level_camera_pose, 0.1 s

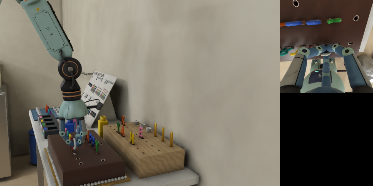R -210 324 863, 6 100 0, -15 1 -99, 3, tips 0 -9 145, 8 4 145, -10 5 146. Base. Camera 433, 0 17 98, 100 -2 0
R448581466506600500485501401003t500500500i500500500m500500500 B500500500

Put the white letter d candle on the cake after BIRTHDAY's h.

R448583466506600500485501401000t500501499i498499499m505498498
